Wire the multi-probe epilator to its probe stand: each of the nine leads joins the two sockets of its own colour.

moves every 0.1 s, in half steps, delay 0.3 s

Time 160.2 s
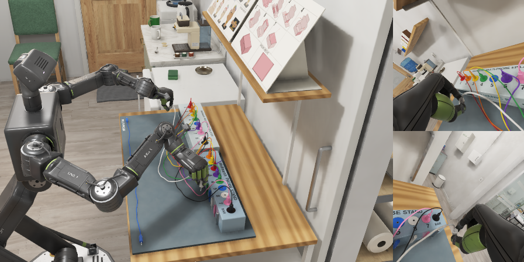C533 R515739537522597487579475444000t516536624i516558625m506545563r490543556l478542551e437724501 L477742676516597521450526417000t515463624i516442626m507455563r490457556l478458551e405714700

R568500524528520485500t503524489i503475488 L562504447478480474500
R557524515528520485500t504526488i502472486 L561510449480480475500
R541546507528520485500i505472487 L560516453480480475500
R519556500527518484500 L546528468478480474500
R501554498527518484500t504519493i504479492 L532536483478482474500e508530477
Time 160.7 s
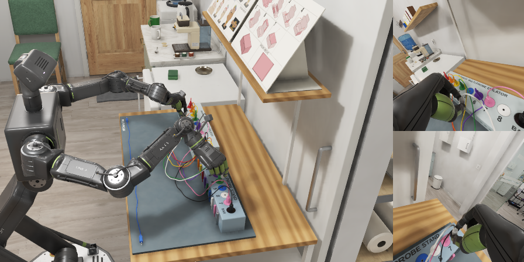C533 R534738547534594508564483425000t515537624i516558626m506545562r490543556l478542551e444723517 L496743661535594507472517406000t515463624i516442626m507455563r490457556l478458551e416716684

R494542498525516487500t503511496i502487495 L518536497482484479500t504476490i505524489e501528491
R493528500518512490500i498486494 L508528503486488484500t503484494i503516494e499524497
R494516501510508495500t502511497i494486495 L501516506492494490500t502488496i502513496e499516502
Ri500484495 L498502503498498496500
Li502514495
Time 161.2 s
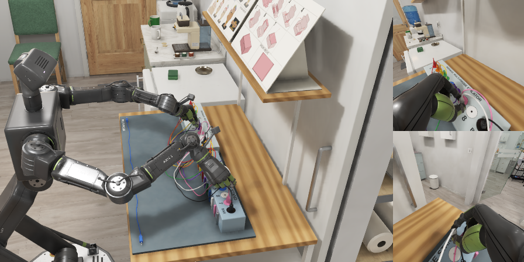C533 R540752548549584525547498412000t514538623i521558626m506545562r490543556l478542551e442734517 L509751653555584497493502400000t515463624i516442626m507455563r490457556l478458551e420725674

hold
hold
hold
R495496504
L496498502
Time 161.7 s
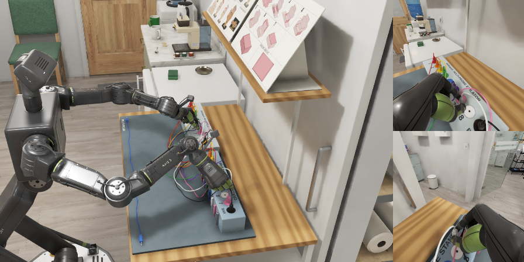C533 R540753548551582526545500411001t514535625i516557626m506545562r490543556l478542551e442735517 L510753654557582497495500400000t516463624i516442626m507455563r490457556l478458551e420725675

hold
hold
R486508508 L508508498
R477518514 L519516493
R478520512 L520516491
R484514511e498504496 L516510494
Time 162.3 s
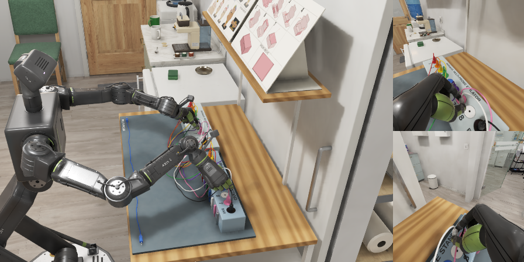C533 R540753548551582526545500411001t514535625i516557626m506545562r490543556l478542551e442735517 L510753654557582497494500400000t516463624i516442626m507455563r490457556l478458551e420725675

R487512509 L508508498
R491506506 L503508499
R495508504 L499510502
R496510502 L497512501
R497514501 L497512501
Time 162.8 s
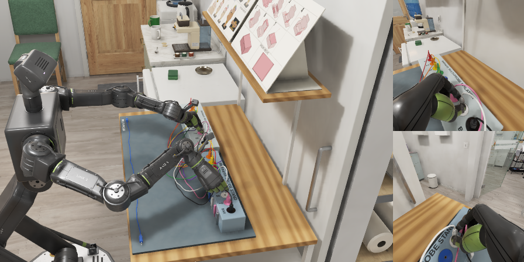C533 R536758551551582526545500411001t514535625i516557626m506545562r490543556l478542551e441738515 L515757652557582497494500400000t516463624i516442626m507455563r490457556l478458551e422727669

R497512501 L497512501
R497508501t502516495i503483494 L496510502t501486495i503515494
Rt502519493i503480492 Lt501483494i503517493
Rt503522492i504478491 L499506502t501480492i504520491
Rt503524491i505475489 Lt501478491i504523490
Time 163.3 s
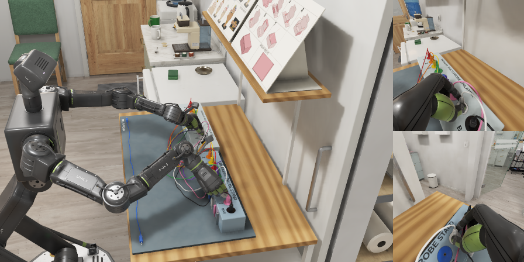C533 R535761551551582526545500411001t514535625i516557626m506545562r490543556l478542551e440740514 L515760652558582497495500400000t517463624i516442626m507455563r490457556l478458551e422728669

Rt504527489i506473487 Lt501475489i503525488
Rt504529487i506470485 Lt502473488i502528487
Li505527487
hold
R498504503t504529487
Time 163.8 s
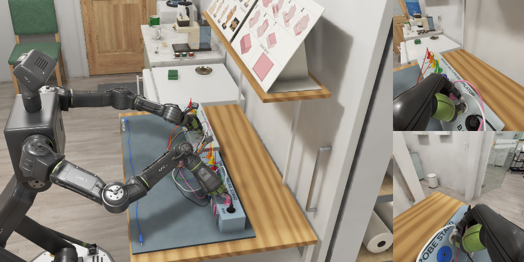C533 R535761551551582526545500411000t514536624i516556626m506545562r490543556l478542551e440740515 L515760652558582497494500400000t516463624i516442625m507455563r490457556l478458551e422728669

R498514503 L498514499
R498528503 L498528499
R498530503 L498528499
L498524499
R501520503
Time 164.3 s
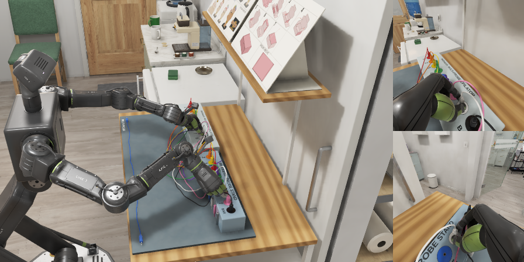C533 R535761551552582526545500411000t515536624i516556626m506545562r490543556l478542551e440740515 L515761652558582497494500400000t517462624i516442626m507455563r490457556l478458551e422729669

Lt499474488
Lt499476490i505525489
R501514503t503525490i505474488m500500502r500500501l500499501 L501514498t499489496i502512496
R501504503t501512496i502488495m500500504r500500503l501499503 L500506500t500501500i500499500
R501502503t500500499i500501499m500500507r500498508l501498507 L500502500t500503500i500498500
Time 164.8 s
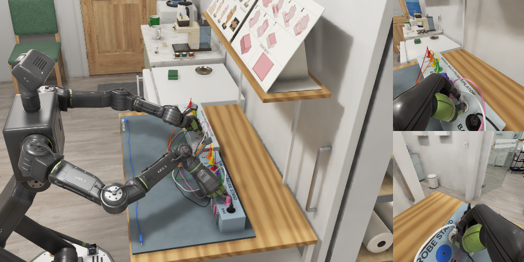C533 R535763551552581526545500411000t515536624i516557626m506545562r490543556l478542551e440741515 L515762652559581497494501400000t518462624i516442625m507455563r490457556l478458551e422730668

R500502504t500497500i500504499m500499509r500498505l500499504 Li500498500
R498492503t500497500i499504499r500499503 L498490499
R496478502m500499504r500500502l500500502 L497476501
R497466501i499503500 L496466502
R497466501r500500502 L496466502e505478496
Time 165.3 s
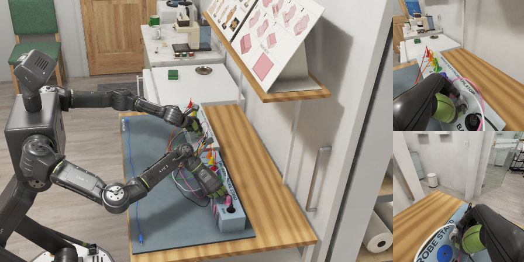C533 R536763551551582526545500411003t515533624i516560625m506544573r490541562l478540556e440741515 L515762652557582497495500400004t518466624i516439626m507455563r490457556l478458551e422729668

R496476502i499502501r500500502l500500501 L498478503
L499490502m500500501r500500501l500500501
Rl501500501 Lt499501500m500502504r500502504
Ri500499500 Lt498501500m500503505r500501503l501502505
R497496501t500502500i500497500l501499501 L496498502t497499501i500504500m500501510r500502509l501503508
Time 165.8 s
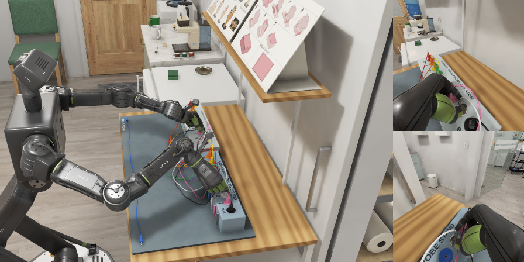C533 R536757551551582526545500411005t515533624i515563626m507543574r490541566l478540558e441738515 L515756652557582497494500400004t518465624i516439626m507455563r490457556l478458551e422726668

Rt500505500i501494500 Lt498497501i500506500
Ri501494500 Lt499496500i500507500
Rt500504500i501494500 Lt500494500i501507500
Rt500504500i501494500 Lt500494500i501506499
Rt500504500i501494499 Lt500497499
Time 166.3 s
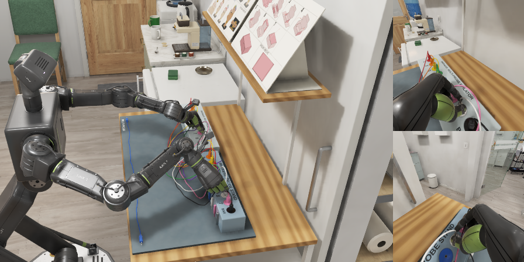C533 R536757551551582526545500411000t515536624i516558626m507543574r490541566l479539560e441738515 L516756652557582497494500400000t515464625i516443626m507457573r490460566l479461559e422725668

Rt501505499i501493498l500500499 Lt500491497i501510497m500500498r500500498l500499498
Rt501507498i501491497m500500497r500500497l500500498 Lm500500497r500500497l501500497
Rl500500497 Lm500500497r500500497l501500497
R498508503m500500497r500500497 L497510501m500500497r500500497l500500497
R498522503m500500497r500500497l500501498 L497524501
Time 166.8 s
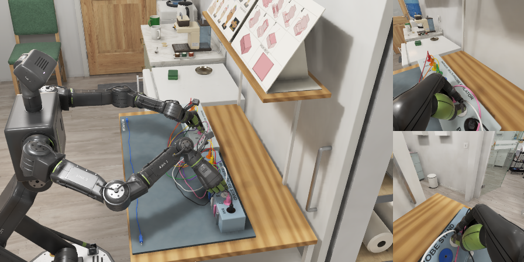C533 R536757551551582526545500411000t515538625i517554626m506543574r490541566l479539559e441738515 L515756652557582497494500400000t515463625i516448626m507457573r490460565l479461559e422725668

R499532502 L499532502m500500497r500499498l500499499
R505538503 L505538503
R506538502m500501498r499501498l500501498 L506540506
R502538497 L501538506
R496536495 L495532504
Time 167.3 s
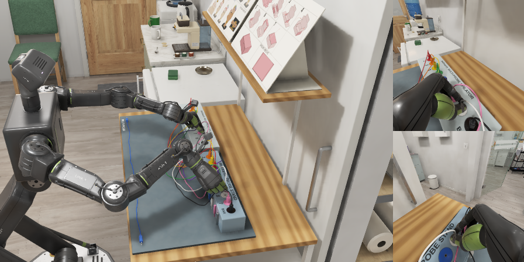C533 R535758552553581527545500411000t517536625i517553626m507543569r491541561l479540556e441739516 L515757652559581497495500400000t516464625i517448626m507456568r490459561l479460555e422727668

R493534500 L491532499
R495518504 L494522498
R500506507 L499510497
R502502508 L502506497
L501506498
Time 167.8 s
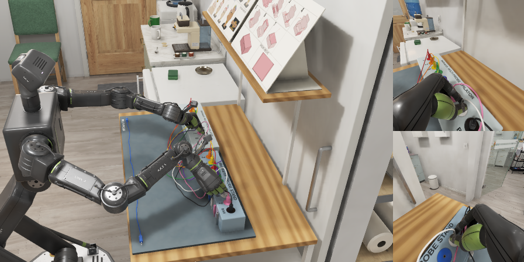C533 R535759551553581526545500411000t518536625i517553626m507544567r490541559l478541554e440740515 L515758652559581497495500400000t518464626i517448626m507456568r490459561l479460555e422728669

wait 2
R496504502t499508498i501493498 L497506501t499491498i501507498r499499499l500500499
R496502502t499504498i500498499m500499502r500500502l500500501 L497504501t499495498i500502499m500500502r500500501l500500501
R497500501t499497499i500505499m500499505l501499504 Lt499502499i499494500m500500505r500501503l500501502
R497498501t499494499i499509499m500500506r501497504l500499503e501492498 L496500500t499505499i499490500m500500506r500502504l501502503
R491492499497498501500t499494500i499509500m500500502r500498504 L490492501501502503500t499505499i499488499r500501503l501501503
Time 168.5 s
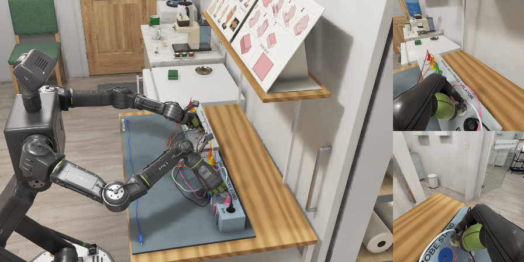C533 R536758551551582526545500411000t516537625i516554626m507544568r490541560l478541554e441739515 L515758652558582497495500400000t516464626i516448626m507457568r490459561l479460555e422727668

R484480495493494503500i499507500m500500502r500499503l500500502 L479478503504504505500i499488498r500500502l500500502
R475460491487490506500t500499500i500502500 L465454506508510510500i499494499
R468444487480484509500r500501501 L451438509514516516500i500499500r500499501l500499501e488462537
R454444483476480511500r500501501 L434444522518520521500i500502501
R442452475474478512500l501499501 L418460536519522522500r500500501
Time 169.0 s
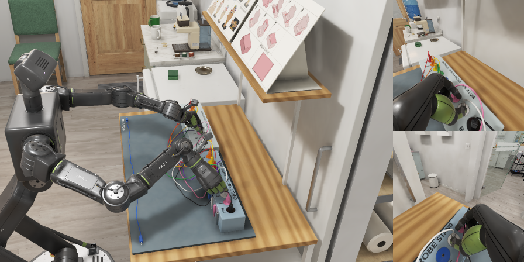C533 R533755550548584524549497413008t515531624i515563625m507543573r490539565l478540558e440737513 L512753652554584497491503400009t515469624i515435625m507456574r490460565l479461559e421725672

R433468472473476513500 L413474544519524522500
R429478469473476513500e489494472 L411482548518524523500e458482573
R429486467473476513500e472486447 L410492549520524525500e455484571
R427492466473476513500e468478442 L410496552520524525500e449474569
R424496466475478513500e467484448 L411500550520522525500e442456565
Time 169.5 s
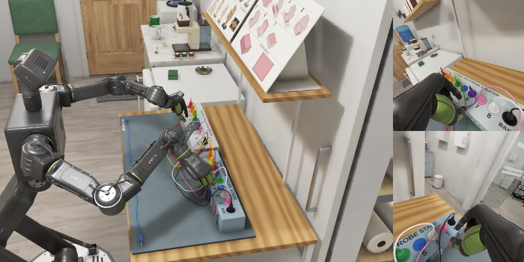C533 R519745543536593512565485425007t515531624i516563625m507543574r490540566l479539560e437732504 L493744660539592503471515405008t515469624i515437626m507457574r490460566l479461560e415719686

R423500468474478514500e466490453 L410500552520522525500e437452562
R427502466473476513500e464488456 L412504553520524525500e435474558
R429502467473476513500 L414506554518524523500e432490554
R427506466473478513500 L416508558518522523500
R428510464473478513500 L418510559521522523500
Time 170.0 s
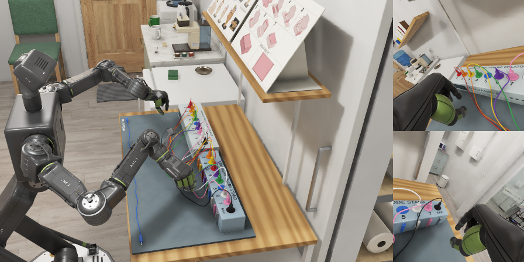C533 R497744532523597493583477449007t515531624i516563625m507543574r490540566l479539560e426728487 L466744675518597516445523420008t515470624i515437626m507457574r490460566l479461560e397709708

R430514465473476513500 L418512559521524523500
R431518463473478513500 L420514558518524523500
R432520462473478513500 L422518560518522523500
R434526463474478514500 L423522562521522523500
R437534465474478514500 L424526563521522523500
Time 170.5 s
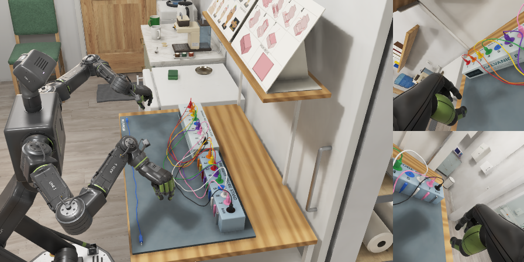C533 R478748522515595471594477474007t515531624i516563625m507543574r490540566l479539560e413725475 L443747691502595531424522439008t515470624i515437626m507457574r490460566l479461560e375710721

R443542466473476513500 L428534561518524523500
R453556473473476513500 L434548555518524523500
R467568481473478513500 L445560546521524523500
R484566492473478513500 L467568526521522523500
R496560500474478512500 L487570509519522522500
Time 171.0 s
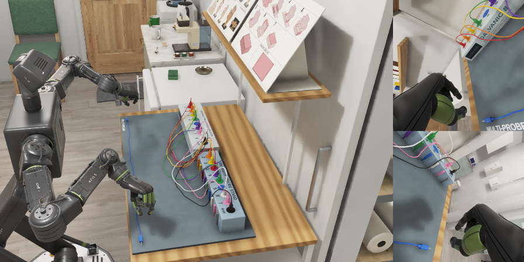C533 R463757512512587453599485498007t515531624i516563625m507543574r490540566l479539560e400723467 L425755707492588547410515458008t515469624i515437626m507457574r490460566l479461560e354715726

R501548503479480510500 L500558500515520517500
R502534501483486508500 L502540497513514513500
R500516500490492505500 L499522497506508509500
hold
R497498501
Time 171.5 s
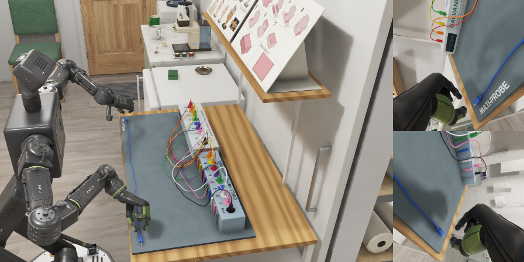C533 R460772510514576436598498520007t515531624i516563625m507543574r490540566l479539560e397725466 L419771712487576564402502478008t515470624i515437626m507457574r490460566l479461560e344720727

hold
hold
hold
R501498498 L501498498
R501500498
L501498498
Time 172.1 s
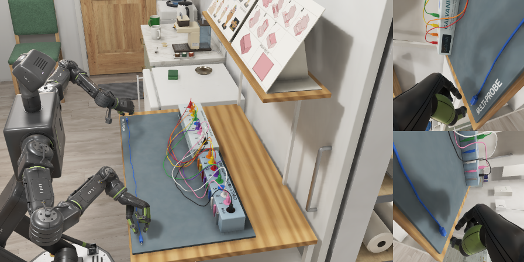C533 R460774510514574434598500522007t515531624i516563625m507543574r490540566l479539560e398726467 L418773712487575565402500481008t515470624i515437626m507457574r490460566l479461560e346721727

hold
R500498500
hold
R497506501494500498500 L498506499509500501500
R496522502480500494500 L495522497521500504500
R496534502471500493500e537530521 L494534494527502505500e556512498
